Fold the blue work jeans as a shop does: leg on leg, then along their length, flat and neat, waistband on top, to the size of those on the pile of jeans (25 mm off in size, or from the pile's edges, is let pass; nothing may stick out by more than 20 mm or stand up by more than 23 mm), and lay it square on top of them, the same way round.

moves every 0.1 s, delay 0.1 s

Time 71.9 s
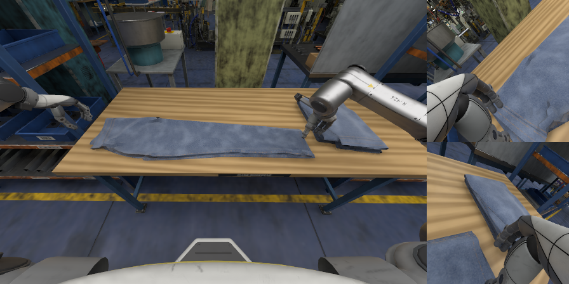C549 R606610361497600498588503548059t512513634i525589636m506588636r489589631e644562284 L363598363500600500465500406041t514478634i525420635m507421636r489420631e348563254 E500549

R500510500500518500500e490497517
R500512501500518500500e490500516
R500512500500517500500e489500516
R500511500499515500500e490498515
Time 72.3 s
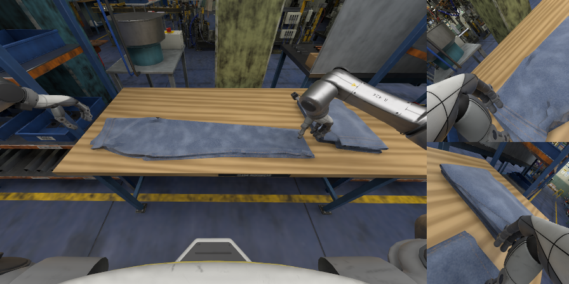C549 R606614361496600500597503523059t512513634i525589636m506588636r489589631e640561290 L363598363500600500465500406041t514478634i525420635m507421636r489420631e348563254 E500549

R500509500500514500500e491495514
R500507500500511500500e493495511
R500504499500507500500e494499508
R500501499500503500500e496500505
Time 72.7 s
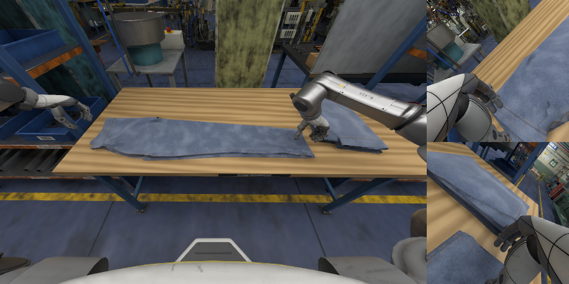C549 R606618362497600500600503503059t512513634i525589636m506588636r489589631e637559295 L363598363500600500465500406041t514478634i525420635m507421636r489420631e348563254 E500549

R501501499500501500500
R501500499
hold
hold
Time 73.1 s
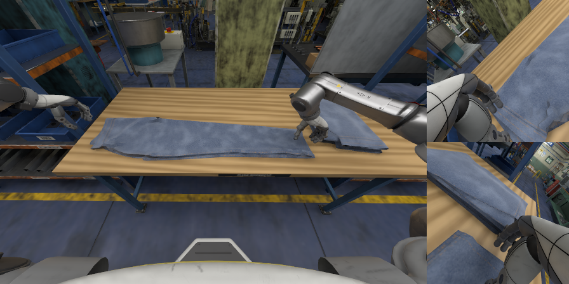C549 R606619362497600500600503500059t512513634i525589636m506588636r489589631e637559295 L363598363500600500465500406041t514478634i525420635m507421636r489420631e348563254 E500549

R501501500
R501503500e498497503
R501505501e498496503
R502507502e497497504
R502510501e497499504
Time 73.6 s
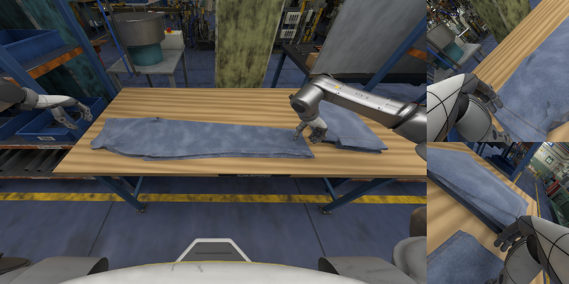C549 R606621362497600500600503500059t512513634i525589636m506588636r489589631e637559296 L363598363500600500465500406041t514478634i525420635m507421636r489420631e348563254 E500549

R502511501e497500504
R501510500e498499503
R501508499e497498504
R501506499
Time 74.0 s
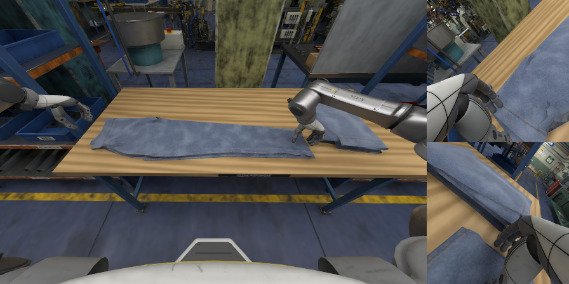C549 R607626363497600500600503500059t512513634i525589636m506588636r489589631e636558297 L363598363500600500465500406041t514478634i525420635m507421636r489420631e348563254 E500549

R501504499
R500503499
Rt500501500
hold
hold
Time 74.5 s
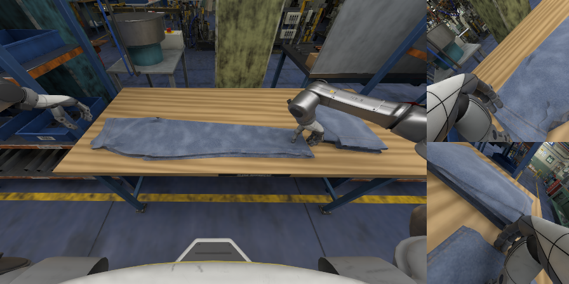C548 R607627363496600500600504500060t512513634i525589636m506588636r489589631e636557297 L363598363500600500465500406041t514478634i525420635m507421636r489420631e348563254 E500549

R500502499t501504500i500497500m500496500r500497500
R499502499t501505500i500495500m500495500r500495500
R498502499m500495500r500495500
R497502499t501505500i500495500m500494500r500495500
R497502499i500494500m500494500r500495500
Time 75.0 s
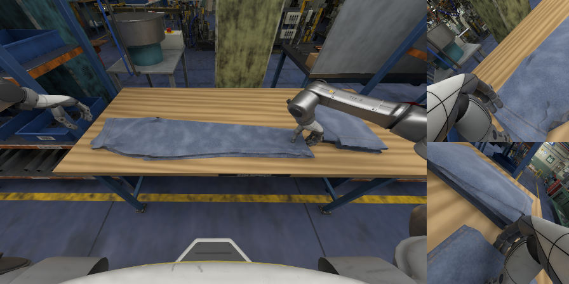C548 R606627363496600500600504500052t513516634i525584636m506584636r489584631e636557298 L363598363500600500465500406041t514478634i525420635m507421636r489420631e348563254 E500549

R498502499t501504500i500494500m500494500r500495500
R498502499t501504500i500494499m500494499r500495500
R498502500t501504500i500493499m500494499r500495500
R497503500t501504500i500494500m500494500r500495500
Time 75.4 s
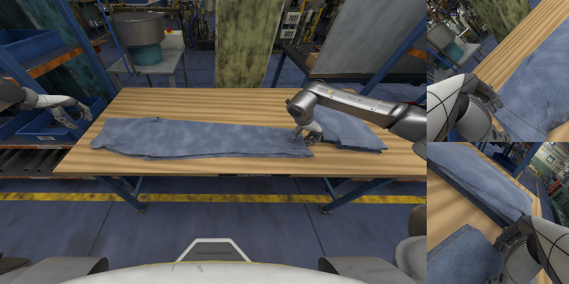C548 R605627363496600500600504500041t514520634i525577635m506576635r489578631e635557298 L363598363500600500465500406041t514478634i525420635m507421636r489420631e348563254 E500549

R497503499t501504500m500495500r500495500
R497502499t501504500i500496500m500495500r500495500
R498502500t501504501i500494500m500494500r500495500
R498503500i500494500m500495500r500495500
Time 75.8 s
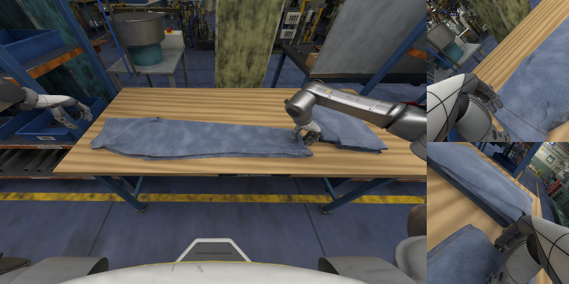C548 R604627363496600500600504500031t514524634i525572636m506570636r489571631e635558299 L363598363500600500465500406041t514478634i525420635m507421636r489420631e348563254 E500549

R497503499t501504501i500494500m500494500r500495500e496498505
R497503499t501506500i500494500m500494500r500495500e496493506
R497503500t501506500i500494500m500494500r500495500e496494506
R498503500t501506500i500494500m500495499r500495500
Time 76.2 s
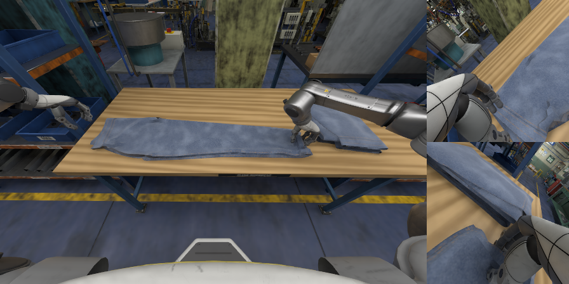C548 R603626363496600500600504501020t515529634i525565636m506565637r489565631e634556300 L363598363500600500465500406041t514478634i525420635m507421636r489420631e348563254 E500549

R498504499t501506500
R498504499t501507500
R497504499t501506498i499494498m500496498r500497500
Rt501513497i498489497m500493498r500494500
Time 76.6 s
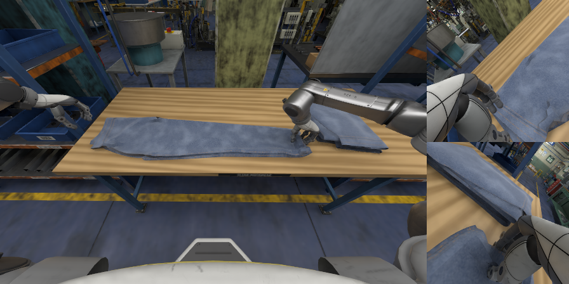C548 R602626363496600500600504500015t515532635i526563637m506564637r489562631e634554301 L363598363500600500465500406041t514478634i525420635m507421636r489420631e348563255 E500549

Rt502518494i498486495m500491496r500492500
Rt502519494i498487495
Rt502518494
Rt501516495
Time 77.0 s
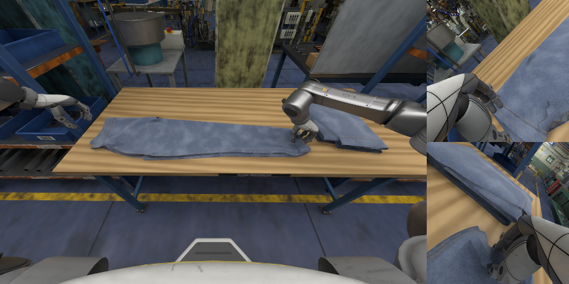C548 R601626363496600500600504500005t516537633i525556635m507559634r489554632e633555301 L363598363500600500465500406041t514478634i525420635m507421636r489420631e348563254 E500549

Rt501516495
Rt501515495
Rt501516495m499495499
Rt501516495
Rt501516495
Rt501516495i498491497m500495498r500498500
Rt501516495
Rt501515495
Rt501515496
R500501499t501513496i499493497
R498498499t501513497i499493498e497495504
R496493499500500499500t501512497i499494498m500496499e494490507
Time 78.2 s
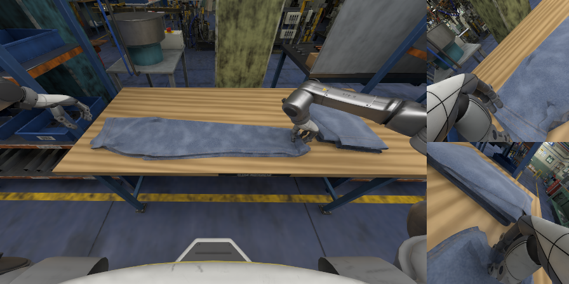C548 R601626363496600500600504500004t516537634i525556635m506558635r489552632e633555301 L363598363500600500465500406041t514478634i525420635m507421636r489420631e348563254 E500549

R495485499500500498500t501511497e495484507
R493480498500500498500t501509497i499495498e494481508
R492475499500500498500t501507498i499496499m500498499e493477508 Le501502502
R490474499500500498500t500505499i499497500e490475510
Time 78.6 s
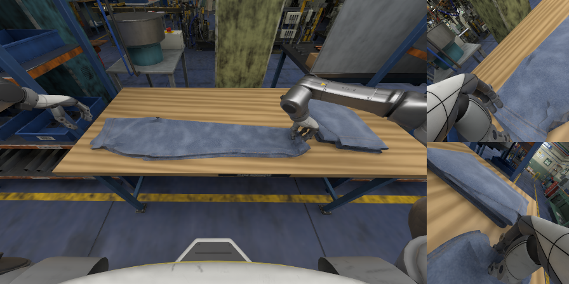C549 R598620363499600500600501500003t516537634i525555635m507557635r489552632e632549303 L363598363500600500465500406041t514478634i525420635m507421636r489420631e348563254 E500549

R488475499e489476510
R486477499500500498500t500504499m500498500e487479511
R484477499500500498500i500497499e485479512
R483478499499500498500e484479512
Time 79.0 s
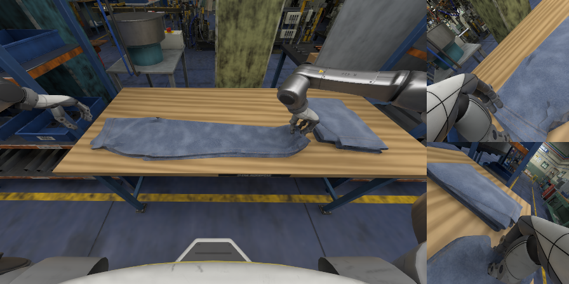C549 R593610363502600501600498500004t516536635i525555636m507557635r489552632e628539306 L363598363500600500465500406041t514478634i525420635m507421636r489420631e348563254 E500549

R482478499499500498500e483478512
R482478499500500498500e481478512
R482478499500500498500e482478510
R483478499500500498500e482479509
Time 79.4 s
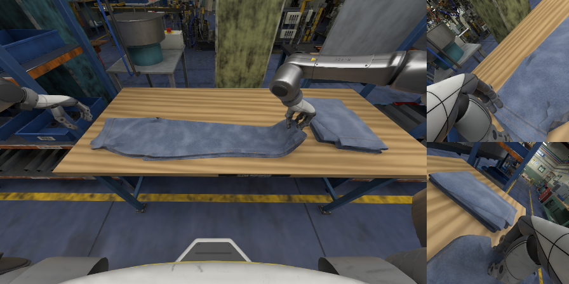C549 R585601363505600500600495501003t516536635i525555636m507556636r489552632e622529310 L363598363500600500465500406041t514478634i525420635m507421636r489420631e348563254 E500549

R483478499t501504499e482478508
R482479499500500498500e479477509
R483479499499500498500i500498499e478477508
R481481499499500498500e476478508
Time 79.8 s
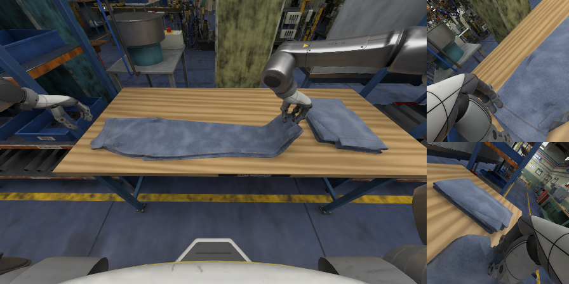C549 R578593363508600500600492500003t516536635i525555636m507556636r489552632e614520313 L363598363500600500465500406041t514478634i525420635m507421636r489420631e348564254 E500549

R478485499500500497500e473479509
R475489499500500497500e469482511
R474491499500500497500e467484511
R474491499500500497500e466484510
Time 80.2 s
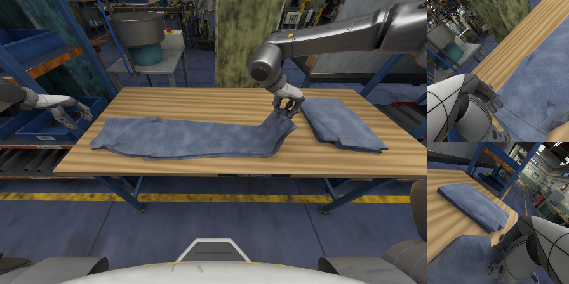C549 R569587363512599500599488500003t516536635i526555636m507556636r489552632e604511317 L363598363500600500465500406041t514478634i525420635m507421636r489420631e348563254 E500549

R474491498500500497500e465484509
R474491498500500497500e464485508
R474491499500500497500e463485506
R476491499500500497500e464486504
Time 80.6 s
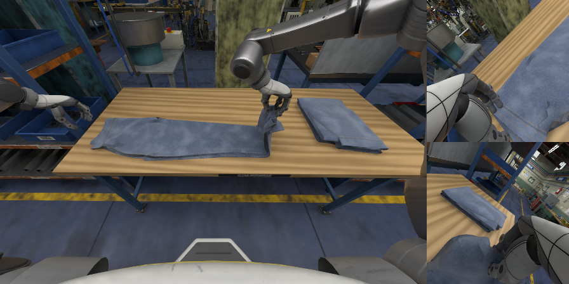C549 R558584363517599500599483500003t516536635i526555636m507556636r489552632e590504320 L363598363500600500465500406041t514478634i525420635m507421636r489420631e348563254 E500549

R478491499500500498500e466487502
R483493499500500498500e471489501
R488495499e477492501
R493497498e485496501
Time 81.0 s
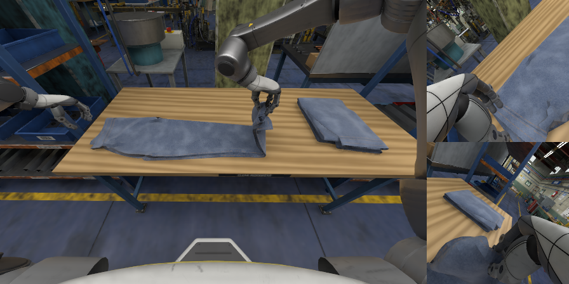C549 R549581363521598500598479500003t516536635i526555636m507556636r489552632e577497320 L363598363500600500465500406041t514478634i525420635m507421636r489420631e348563254 E500549

hold
R501499499500500500500
hold
R501499499
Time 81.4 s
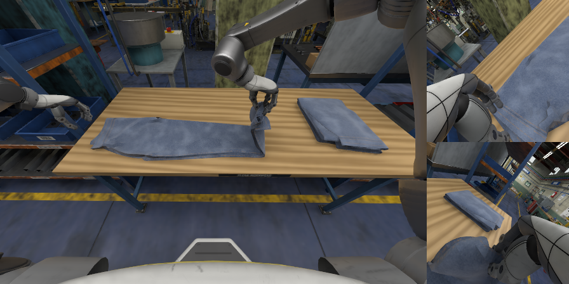C549 R548581363521598500598479500003t516536635i526555636m507556636r489552632e574496320 L363598363500600500465500406041t514478634i525420635m507421636r489420631e348563254 E500549

hold
hold
hold
hold
hold
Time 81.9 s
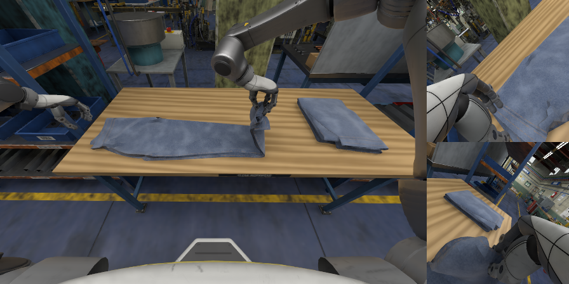C549 R548581363521598500598479500003t516536635i526555636m507556636r489552632e574496320 L363598363500600500465500406041t514478634i525420635m507421636r489420631e348563254 E500549

hold
hold
hold
hold
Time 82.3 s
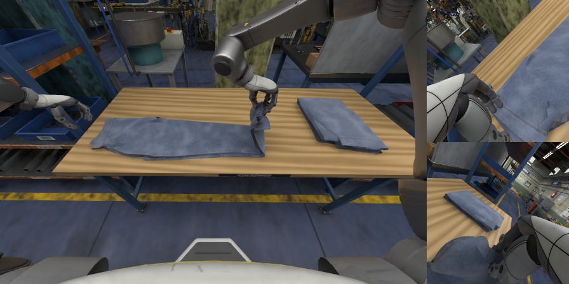C549 R548581363521598500598479500003t516536635i526555636m507556636r489552632e574496320 L363598363500600500465500406041t514478634i525420635m507421636r489420631e348563254 E500549

hold
hold
hold
hold
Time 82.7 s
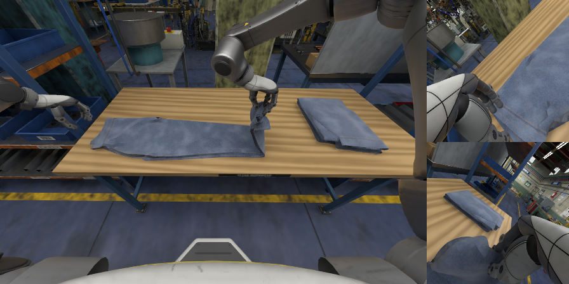C549 R548581363521598500598479500003t516536635i526555636m507556636r489552632e574496320 L363598363500600500465500406041t514478634i525420635m507421636r489420631e348563254 E500549

hold
hold
R497500499
R492501499500500499500
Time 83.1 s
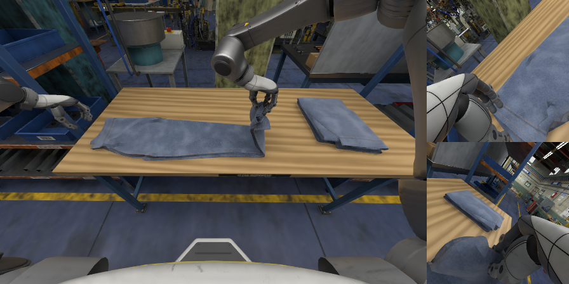C549 R548581363521598500598479500003t516536635i526555636m507556636r489552632e574496320 L363598363500600500465500406041t514478634i525420635m507421636r489420631e348563254 E500549

R486503499500500497500
R481504498500500497500e471503505
R477505498500500496500e463500503
R475505499501500496500e462504504
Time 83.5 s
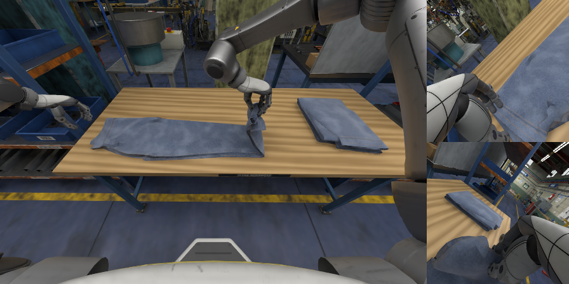C549 R543582363524597499597476500003t516536635i526555636m507556636r489552632e567497322 L363598363500600500465500406041t514478634i525420635m507421636r489420631e348563254 E500549

R473505499501500496500e464510505
R473506499500500496500
R473507499500499496500
R473507498500499496500
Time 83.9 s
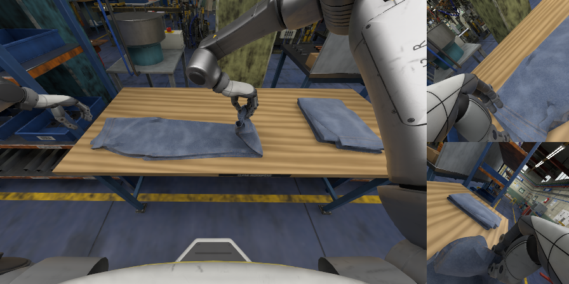C549 R532584363530595500595470500003t516536635i526555636m507556636r489552632e553499323 L363598363500600500465500406041t514478634i525420635m507421636r489420631e348563254 E500549

R475509498501500496500
R477512498501500496500e465517501
R478516499500500497500e465518500
R479517499500499497500e468522501
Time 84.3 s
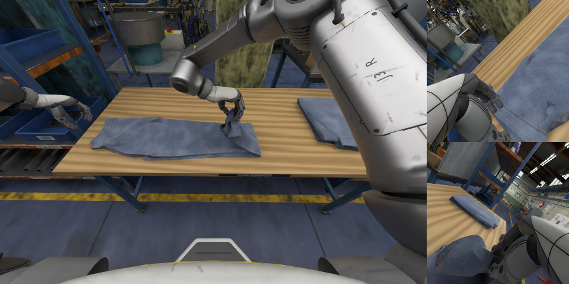C549 R521589363536593500593464500003t516536635i526555636m507556636r489552632e540505324 L364598363500600500465500406041t514478634i525420635m507421636r489420631e348563254 E500549

R479518499500499496500
R480518499501500496500
R480518498501500496500
R479518498501500496500
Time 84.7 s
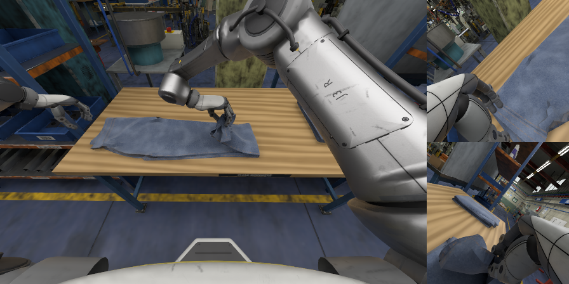C549 R512596363542591500591458500003t516536635i526555636m507556636r489552632e528514324 L364598363500600500465500406041t514478634i525420635m507421636r489420631e348563254 E500549

R479518498500500496500
R480519499500499497500
R482520499501499498500
R484521499501499498500
